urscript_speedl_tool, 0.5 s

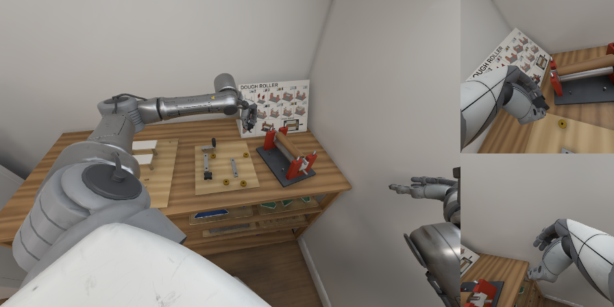R 465 380 240, -11 71 70, 99 1 15, 50, tips 13 18 134, 25 84 135, 6 84 136, -11 84 132. L 87 482 630, 10 99 -10, -68 -1 -73, 24, tips 15 -30 134, 25 -71 135, 7 -71 135, -12 -68 132. Base. Head 36 47. Camera 688, 0 73 68, 100 0 0

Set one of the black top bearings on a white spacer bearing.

speedl(in_tool([0.000, 0.001, 0.000, 0.00, 0.00, 0.00]), a=5) # right
rq_move(133) # right
set_thumb([0.000, 0.000, 0.000]) # right
set_index([0.000, 0.000, 0.000]) # right
set_middle([0.000, 0.000, 0.000]) # right
set_ring([0.000, 0.000, 0.000]) # right
speedl(in_tool([0.082, -0.114, -0.033, 0.15, 0.01, -1.12]), a=5) # left
rq_move(233) # left
set_thumb([0.000, -0.002, 0.000]) # left
set_index([0.000, 0.000, 0.000]) # left
set_middle([0.000, 0.000, 0.000]) # left
set_ring([0.000, 0.000, 0.000]) # left
set_base([0.000, 0.000, 0.000])
set_head([0.00, 0.00])
